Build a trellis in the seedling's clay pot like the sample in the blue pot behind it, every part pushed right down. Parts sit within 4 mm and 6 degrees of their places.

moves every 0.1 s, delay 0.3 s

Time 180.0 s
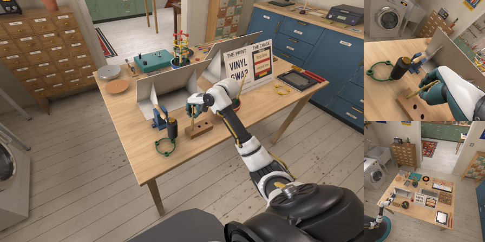C549 R514634376495600503423494564001t515539624i525557626m506554625r490540559l479540554e567619294 E473547

R506462506500503500500i499496499r500501500
R513459514500507500500r500500501l501500501
R522463524500511500500
R529468532500514500500
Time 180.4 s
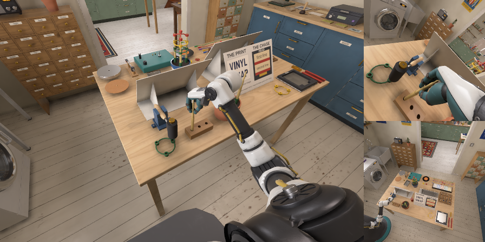C549 R515623376495600504423494564002t515539624i524558625m506554625r490542558l478541553e569614300 E473547

R532471536500516500500
R534472537501517500500
R533472537501517499500
R533472536501517499500t501506498
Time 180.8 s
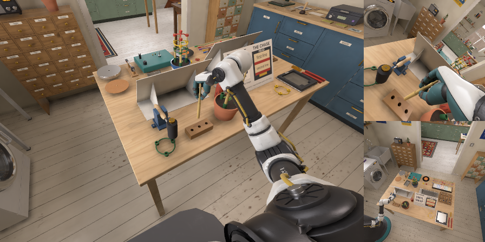C549 R524610387496600504435494575002t515539624i524558625m506554625r490541559l479541553e571605308 E473547

R533471537500517499500t501507498i499495498r500501500
R534471537500517500500r500501499l500500499
R533472536501516500500
R532475535501516499500
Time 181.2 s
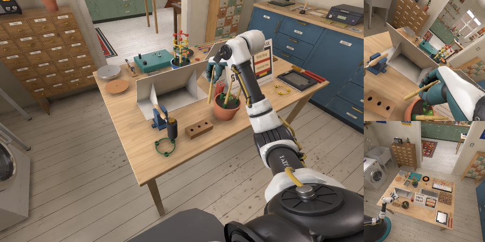C549 R538599402497600505454494589002t515539624i524558625m506554625r490541559l479541553e565597317 E473547

R528488531501515499500r500500499
R522504525501512499500
R513519514501507499500
R505525504
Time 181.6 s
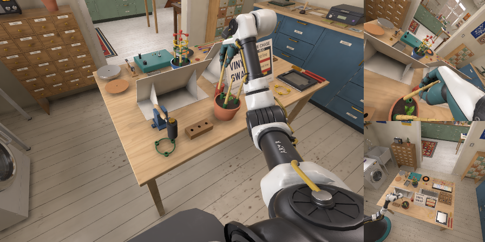C549 R552589417498600505475495597001t515539624i524557625m506554625r490542558l478541553e557585326 E473547

R500525499t501505499
R499517498t501504499r500500501
R498509498l500500501
Ri499496499m501500500
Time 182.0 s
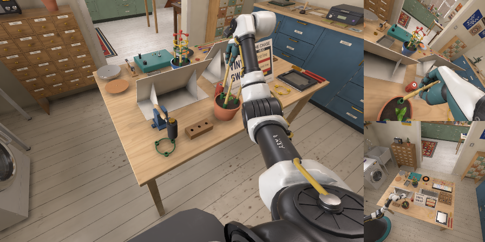C549 R557597423499600505484495598002t515539624i524557625m506554625r490542558l478541552e557586325 E473547

Rr500500501
hold
R500499498
hold
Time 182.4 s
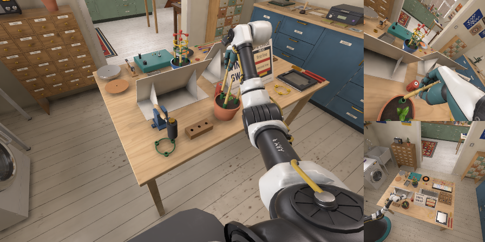C549 R557601423499600506484494598002t515539625i524558625m506554625r490542559l478541553e558588324 E473547

hold
hold
Rt501505498i499495498
hold
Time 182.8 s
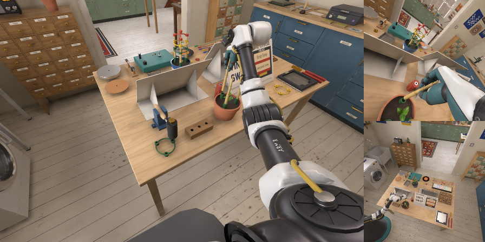C549 R557601423499600506483494598002t515539625i524558625m507554625r490542559l478541553e558588324 E473547

hold
Rm500499500
hold
hold
hold
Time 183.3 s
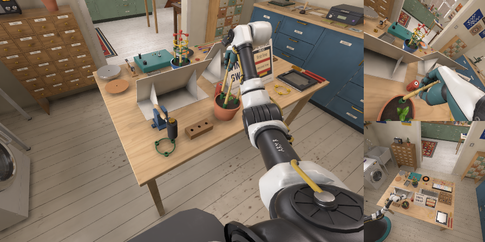C549 R557601423499600506483494598002t515539624i524557625m507554625r490542559l478541553e558588324 E473547

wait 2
R500500497501500499500
R500503495502500498500
R501505495502500498500
R501505495502500498500
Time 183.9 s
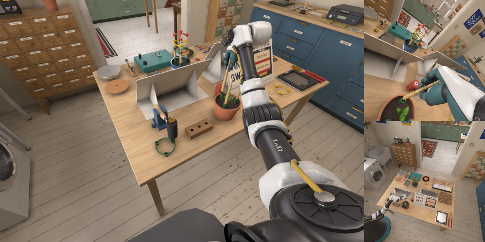C549 R557601423499600506483494598002t515539624i524557625m507554625r490542559l478541553e558588324 E473547

hold
hold
hold
hold
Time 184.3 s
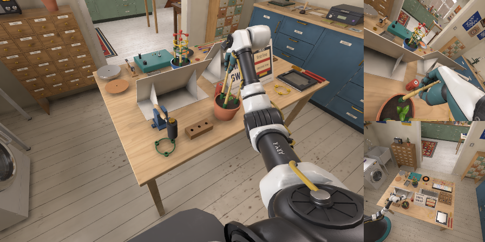C549 R557604421502600508483492598002t515539624i524557625m507554625r490542559l478541553e560592321 E473547

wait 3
R500499498501500500500
R500500498
R500501498
R499501499
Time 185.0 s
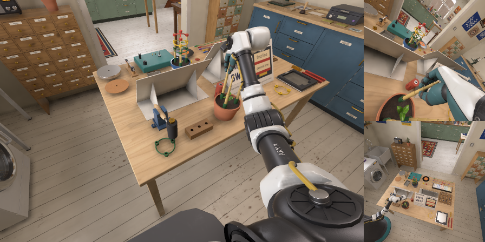C549 R557604421502600509483492598002t515539624i524557625m507554625r490542559l478541553e560592321 E473547

R499504499
R499506498
R499504498
R500500498
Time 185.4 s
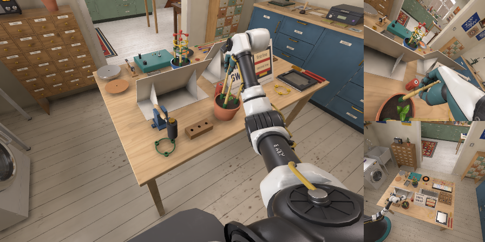C549 R557606422502600509483491598002t515539624i524557625m507554625r490542559l478541553e560593321 E473547

hold
hold
hold
hold
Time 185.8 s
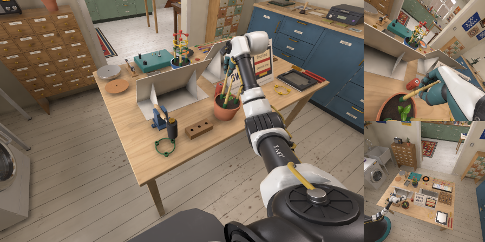C549 R557607421502600509483491598002t515539624i524557625m507554625r490542559l478541553e561594320 E473547

hold
R499502499
R499507499
R499512498
R499512498
R499511498
R499508499
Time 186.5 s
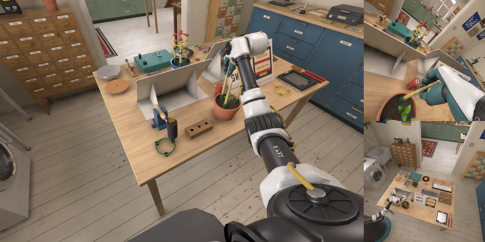C549 R557610422502600509483491598002t515539624i524557625m507554625r490542559l478541553e561595320 E473547

hold
R500500498
hold
hold
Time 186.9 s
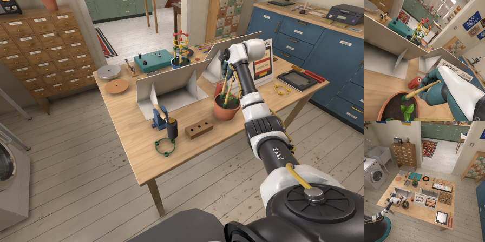C549 R557614422502600509483491598002t515539624i524557625m507554625r490542559l478541553e561596319 E473547

hold
Rt501503499i499498499
R499496499t500499500i500500501
R499490499t500498500i500502500m500502500
R499483499t500496500i500504500m500505500
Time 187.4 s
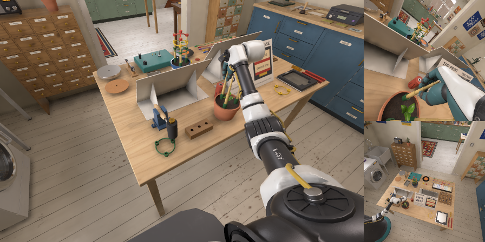C549 R557614422502600509483491598002t515538624i524557625m507554625r490542559l478541553e561596319 E473547

R500475498t500490500i500511500m500514500r500499502l500500501
R500470498t500488500i500512500m500514500r500500502l501499504
R500468498i500506500r500500503
R499468498500500501500t500496500m500503500r500500503l500499504
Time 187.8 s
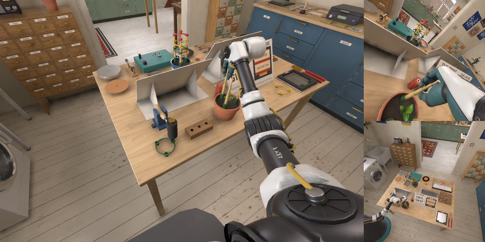C549 R557609422502600509483491598014t515533624i524563626m507560625r490542560l478541554e560594320 E473547

R499468498l500499502
R499467498500501501500r500500502
R495467496500503505500l500500501
R490470493499506509500r500499501
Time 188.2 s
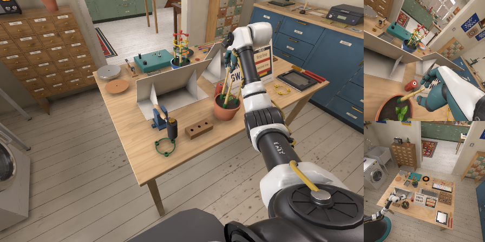C549 R557597422501600509483491598030t515524624i524569626m507569625r490541563l478539558e559589323 E473547

R486477491499508513500r500499501
R484485491499509515500
R484490490500510515500r500500501l501500500
R484492490500510515500
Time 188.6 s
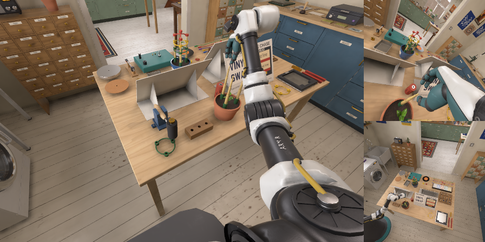C549 R554586420491599509491491599030t515524624i524569626m507569625r490541565l478539559e558585325 E473547

R484493490499509516500
R484493490499509516500
R484492490499510516500
R483492490499510516500
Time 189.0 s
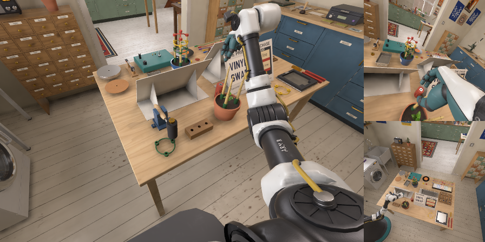C549 R546583417471595510507491599030t515524624i524569626m507569625r490541566l479539559e562588323 E473547

R483493490499509516500
R484494490499509515500
R486494491500508513500
R488494492500507511500
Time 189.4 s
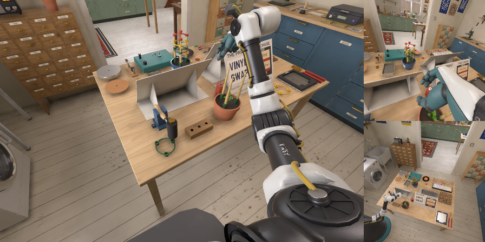C549 R539581413452587514522496598030t515524624i524569626m507569625r490541566l479539559e566591320 E473547

R493496494500504507500
R497497497
hold
hold
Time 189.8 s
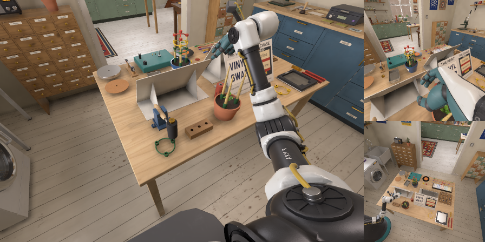C549 R534579411441579519531500595030t515524624i524569626m507569625r490541566l479539559e568594317 E473547

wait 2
B501503497
B504508492
B507514486
B509520481
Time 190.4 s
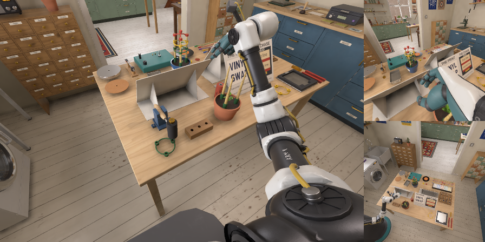C549 R534579411441578519531500595030t515524624i524569626m507569625r490541566l479539559e568594317 E473547

B511526475
B514532469
B517537464
B520541460
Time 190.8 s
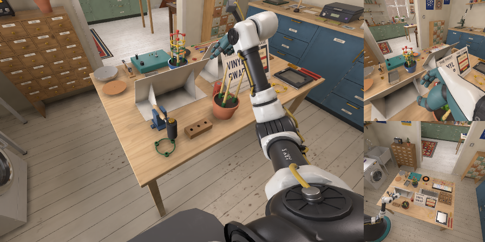C549 R534579411441578519531500595030t515524624i524569626m507569625r490541566l479539559e566594316 E473547

B522547455
B524550452
B526553448
B528557444
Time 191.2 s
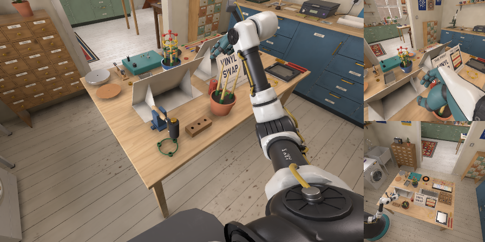C549 R534579411441578519531500595030t515524624i524569626m507569625r490541566l479539559e566594316 E473547

B529560441
B531562438
B532564437
B532565436
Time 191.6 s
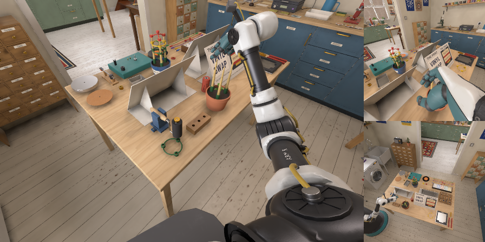C549 R534579411441578519531500595030t515524624i524569626m507569625r490541566l479539559e566594315 E473547

B533568434
B533567434
B533566435
B534567433
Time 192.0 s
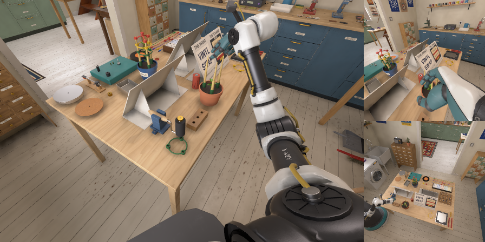C549 R534579411441578519531500595030t515524624i524569626m507569625r490541566l479539559e566594315 E473547

B533566435
B531563438
B531562439
B529559442
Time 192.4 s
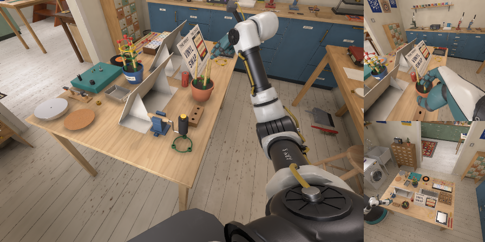C549 R535579411441578519531500595030t515524624i524569626m507569625r490541566l479539559e567594316 E473547

B527555446
B525552449
B524549451
B521544457
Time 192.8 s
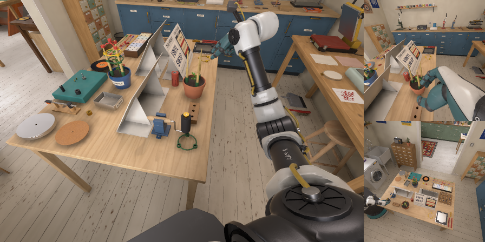C549 R535579411441578519531500595030t515524624i524569626m507569625r490541566l479539559e568594316 E473547

B518539462
B516534467
B513529471
B511524477
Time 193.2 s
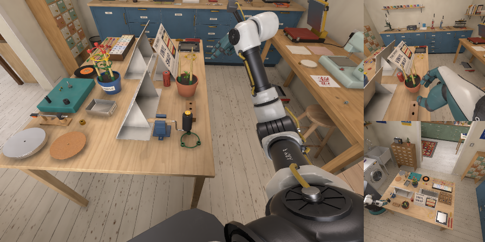C549 R535579411441579519531500595030t515524624i524569626m507569625r490541566l479539559e569594316 E473547

B508518483
B505512488
B502506493
B501505496
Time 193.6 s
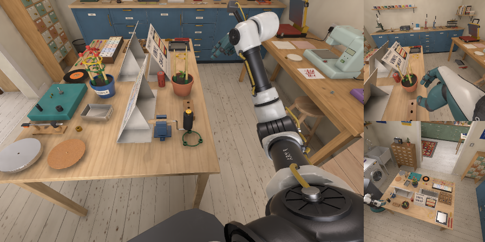C549 R535579411441578519531500595030t515524624i524569626m507569625r490541566l479539559e569594317 E473547

B502509493
B503519485
B505529476
B507538469
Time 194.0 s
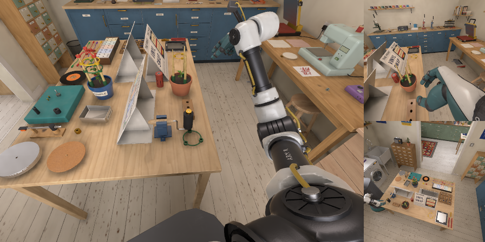C549 R535579411441578519531500595030t515524624i524569626m507569625r490541566l479539559e568594316 E473547

B509545462
B510552457
B512559451
B513562448
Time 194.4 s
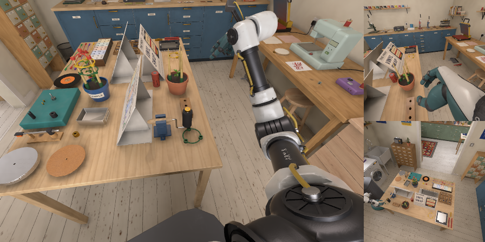C549 R533579411441579519531500595030t515524624i524569626m507569625r490541566l479539559e566594315 E473547

B514565444
B515568442
B515570441
B514568443
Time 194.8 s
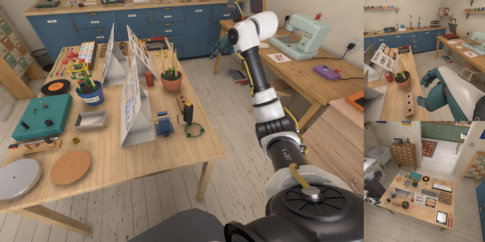C549 R534579411441578519531500595030t515524624i524569626m507569625r490541566l479539559e566594315 E473547

B514567443
B513563446
B512559450
B511553456
